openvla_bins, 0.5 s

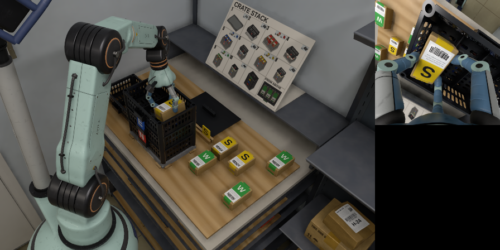R -73 -76 1247, 14 80 58, -61 -39 69, 63, tips 0 -47 147, 30 20 146, -30 19 146. Base. Camera 1091, 0 -70 -71

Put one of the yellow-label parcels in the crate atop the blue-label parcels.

129 137 135 126 128 128 86 128 128 128 128 128 128 128 128 128 128 128 128
